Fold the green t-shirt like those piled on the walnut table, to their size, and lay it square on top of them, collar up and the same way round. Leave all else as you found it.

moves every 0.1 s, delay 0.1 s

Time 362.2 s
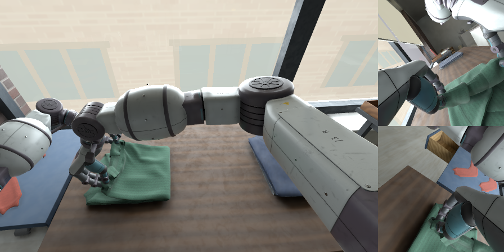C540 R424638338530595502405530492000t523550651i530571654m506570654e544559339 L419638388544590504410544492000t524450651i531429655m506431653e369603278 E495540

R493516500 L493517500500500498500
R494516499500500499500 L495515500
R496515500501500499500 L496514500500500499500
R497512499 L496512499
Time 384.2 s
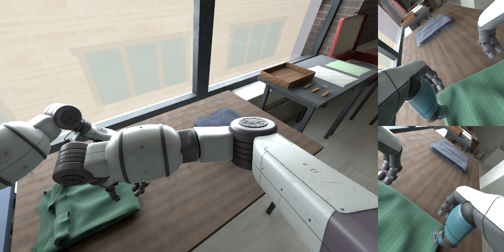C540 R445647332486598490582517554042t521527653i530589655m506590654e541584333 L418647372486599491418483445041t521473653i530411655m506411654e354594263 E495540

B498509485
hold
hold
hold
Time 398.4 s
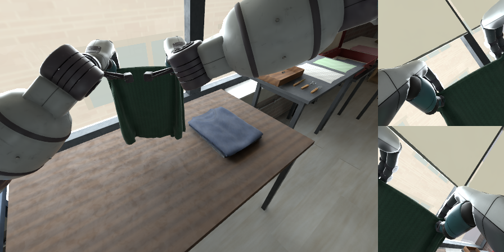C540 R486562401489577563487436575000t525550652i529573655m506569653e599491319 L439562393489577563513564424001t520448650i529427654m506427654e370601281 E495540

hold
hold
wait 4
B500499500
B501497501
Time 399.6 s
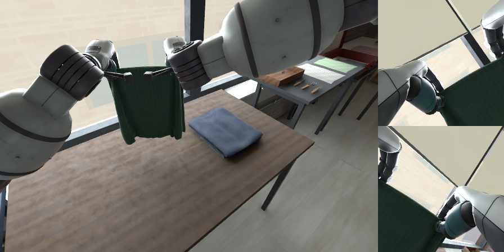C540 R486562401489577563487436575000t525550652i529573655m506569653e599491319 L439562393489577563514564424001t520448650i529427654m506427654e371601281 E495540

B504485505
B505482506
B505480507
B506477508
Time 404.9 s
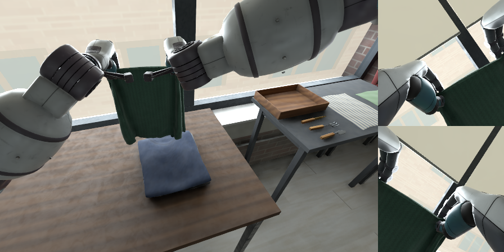C540 R486562401489577563487436575000t525550652i529573655m506568653e599491319 L439562393489577563513564424001t520448650i529428654m506427654e370601281 E495540

hold
R500500503 L500500502
R500500506 L500500505
R500500511500499500500 L501500510500499500500
R501500514 L501500513
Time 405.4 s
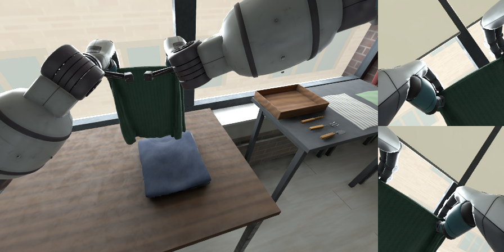C540 R486562403489577563487436575000t525550652i529573655m506568653e599492319 L439562394489577563513564424001t520448650i529428654m506427654e371601281 E495540

R501501518500498500500e501502501 L501501516500498500500
R501501521e498502502 L501501519
R501501524500498500500e499505503 L501501521501498500500
R501503526500498500500e499507504 L501503523501498500500
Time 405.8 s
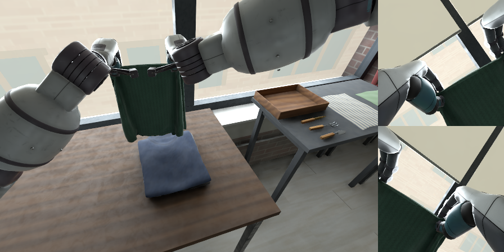C540 R486562410488577563485436575000t525550652i529573655m506568653e598493320 L439562400488577563515564424001t519448650i529428654m506427654e374601285 E495540

R502502528501498500500e499507504 L502503524501498500500
R502503528501498500500e497508505 L502504525500498500500
R502504528500497501500e499510505 L501503524500498500500
R501505527500497501500e496510506 L502504523501498500500
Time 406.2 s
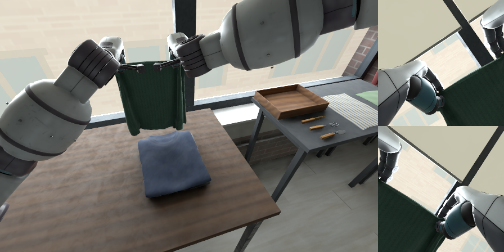C540 R487564421487577563483436575000t525550652i529573655m506568653e597496322 L440564410486577562517564425001t519448650i529428654m506427654e379601290 E495540

R501506526 L502507522501498500500
R501509523501498500500 L502511521501498500500
R501510521501498500500 L501510519501498500500
R501513519500498500500e496513506 L501512516e507500503
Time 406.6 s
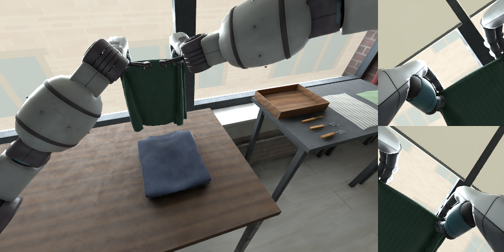C540 R487566431484577562481436574000t525550652i529573655m506568653e595500324 L441566419484577562519564426001t519448650i529428654m506427654e384601294 E495540

R501511516e497510507 L502511513500499500500
R501509513501499500500e497508504 L500510510501498500500
R501508508501499500500 L501509507
R501506505 L501506505
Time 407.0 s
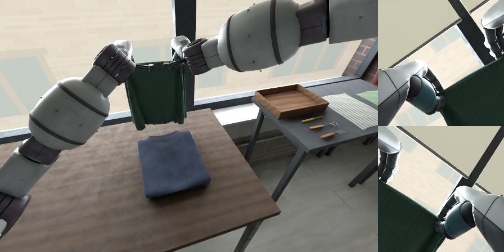C540 R487571438483577562479436574000t525550652i529573655m506568653e593504327 L441571425483577562521564426001t519448650i529428654m506427654e387602296 E495540

R500499503
L500501500
hold
R500500500
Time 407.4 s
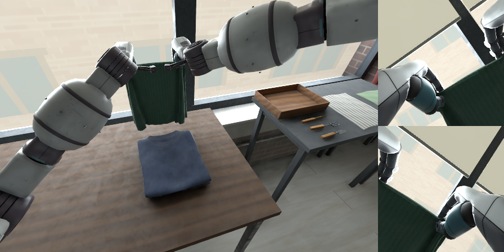C540 R487572439483577562479436574000t525550652i529573655m506568653e593505327 L441572426483577562521564427001t519448650i529428654m506427654e388602296 E495540

hold
hold
hold
R499499499
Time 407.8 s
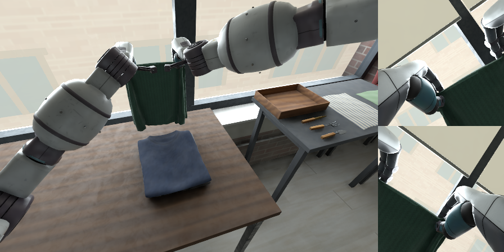C540 R487572439483577562479436574000t525550652i529573655m506568653e593506327 L441572426483576562521564427001t519448650i529428654m506427654e388602296 E495540

hold
hold
hold
hold
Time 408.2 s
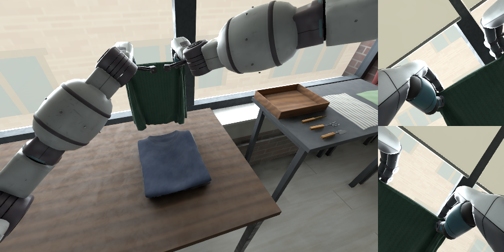C540 R487572439483577562479436574000t525550652i529573655m506568653e593505327 L441572426483576562521564427001t519448650i529428654m506427654e388602296 E495540

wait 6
R501501500
R501505499 L500504499
R501509498 L500509498
R501513497 L501513497e498504493
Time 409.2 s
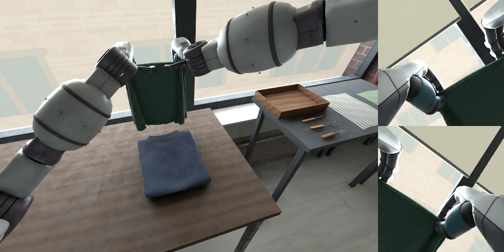C540 R487573439483577562479436574000t525550652i529573655m506568653e593506328 L441572426483576562521564427001t519448650i529428654m506427654e388602296 E495540

R501513497 L501514496
R502514495 L501514495
R502517493e505510501 L501517493
R503515491e506508500 L503514491
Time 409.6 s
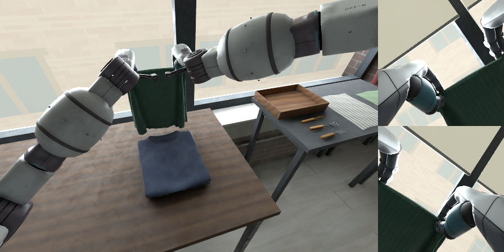C540 R488579438483577562479436574000t525550652i529573655m506568653e594510329 L442579425483577562521564427001t519448650i529428654m506427654e388606293 E495540

R504514488e507506499 L504514488
R505515484e510507498 L504514484
R505511482e510504497 L504511482499500501500
R506507480e511502496 L505507480
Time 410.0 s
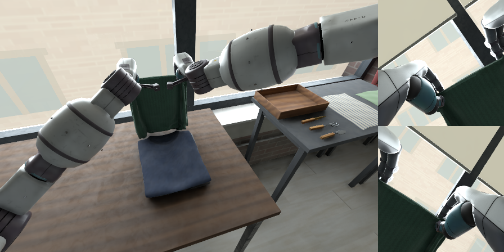C540 R489585433483577562479436574000t525550652i529573655m506568653e597514328 L443585420483576562521565427001t519448650i529428654m506427654e386610289 E495540

R506507479e512500495 L507506478
R506508478e512500495 L507508477
R506506478e514500494 L506506478
R507507478e513504495 L506508478
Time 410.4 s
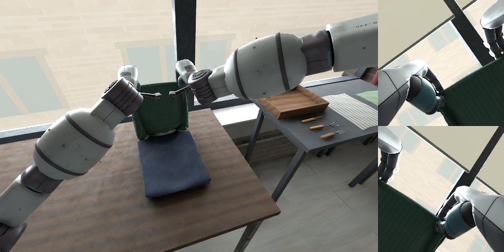C540 R491588425482576562479435573000t525550652i529573655m506568653e601514327 L445588412482577562521564426001t519448650i529428654m506427654e385613285 E495540

R506508479e517511495 L506508479
R506508480e519518495 L506508480
R506511481499499500500e515517496 L506510481
R505509483500499501500e511509496 L506508483
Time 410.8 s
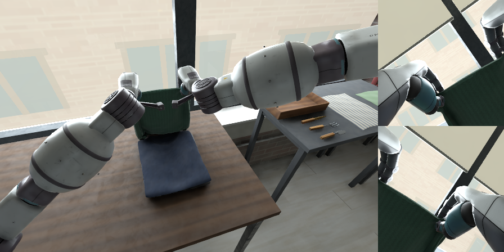C540 R494592416483577562479436574000t525550652i529573655m506568653e608519325 L448592403482577562521564426001t519448650i529428654m506427654e383616280 E495540

R505511484e508508497 L505510484500500500500
R504511485e509509497 L504510485501500500500
R505509486e505508498 L503510486
R504509487501500500500e505506498 L504510488
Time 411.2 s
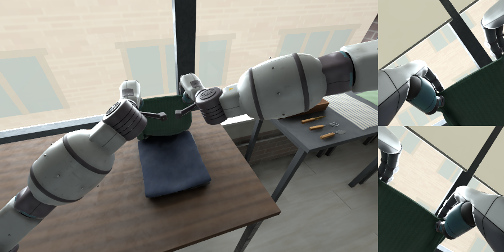C540 R496595409481576562479435573000t525550652i529573655m506568653e612523323 L450595396482576562521565427001t519448650i529428654m506427654e382619276 E495540

R503509489e504506499 L503508489
R503509491e503506499 L503508490
R503509493e503505499 L502509492500500501500
R502502496 L501502496
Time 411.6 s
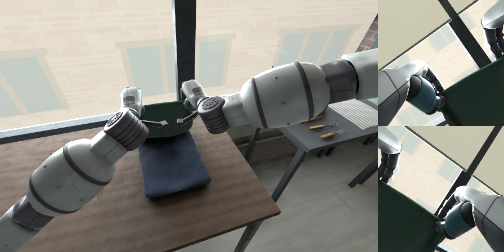C540 R497600404481576562479435573000t525550652i529573655m506568653e614526323 L451599391482576562521565427001t519448650i529428654m506427654e382621272 E495540

hold
hold
hold
hold
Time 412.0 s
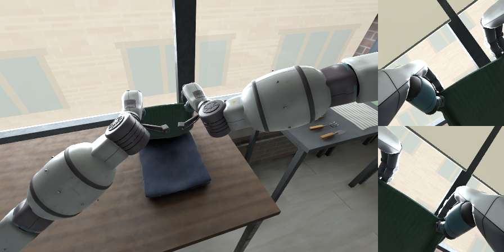C540 R498600403481576563479435573000t525550652i529573655m506568653e615526323 L452600390482576563520565427001t519448650i529428654m506427654e381622272 E495540

hold
hold
L500500500
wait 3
R501501497 L501501497
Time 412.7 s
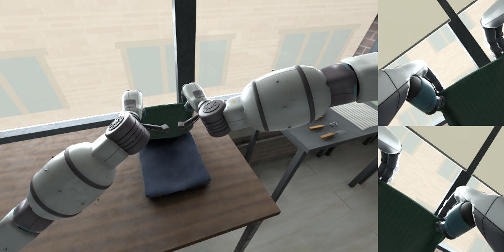C540 R498600403481576563479435573000t525550652i529573655m506568653e615526323 L452600390482576563520565427001t519448650i529428654m506427654e382622272 E495540

R501503494 L502503494
R503505491 L502505491
R503505489 L503505489
R504507488e504503498 L504506488
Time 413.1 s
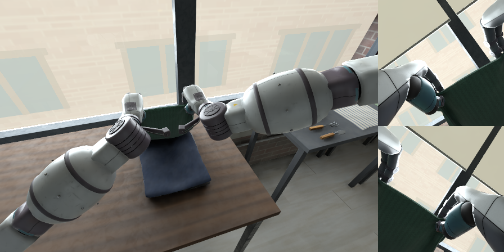C540 R499602400481576563479435573000t525550652i529573655m506568653e616528322 L453602387482576563520565427001t519448650i529428654m506427654e381623269 E495540

R504508487501500500500e503503499 L504507487501499500500
R504508486 L504509486
R504510485 L505510485e498505490
R505508485 L505509485
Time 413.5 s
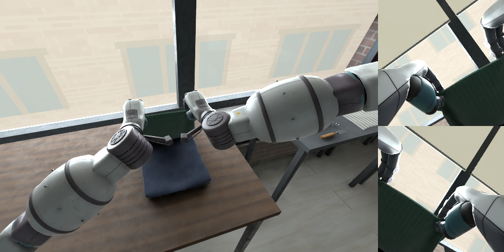C540 R500605395481575563479434572000t525550652i529573655m506568653e617529321 L454604382482575563521566428001t519448650i529428654m506427654e382625266 E495540

R505510484 L505510484
R504512484e509519496 L505512484500500500500
R504510486501500500500e511524495 L504510486
R504510487e509520495 L504510487
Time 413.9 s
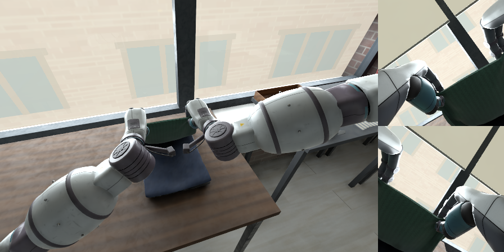C540 R502609389481575563479434572000t525550652i529573655m506568653e620533320 L456609376482575564521566428001t519448650i529428654m506427654e381628262 E495540

R504509488e507512496 L504509488501500500500
R503507489501500500500e503507498 L503507489
R503509489e502507499 L503510490
R502507492e502505499 L502506492
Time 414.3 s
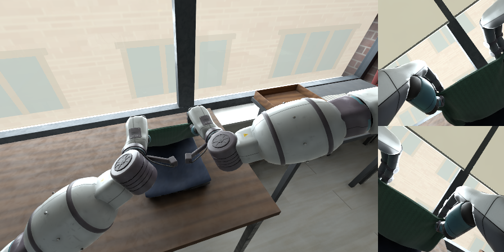C540 R503612384481574564479433571000t525550652i529573655m506568653e623539318 L458613371482574564521567428001t519448650i529428654m506427654e381630258 E495540

R502505494e501504499 L502505494
R502503497e501502499
hold
R500499500 L500500499
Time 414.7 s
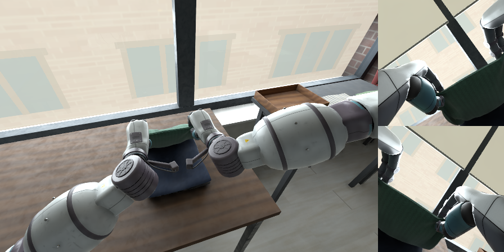C540 R504614382482574564479433571000t525550652i529573655m506568653e624541318 L458614369482574564521567429001t519448650i529428654m506427654e381631256 E495540

hold
hold
R500500500
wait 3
R500500499
R501501497 L501501497501500500500
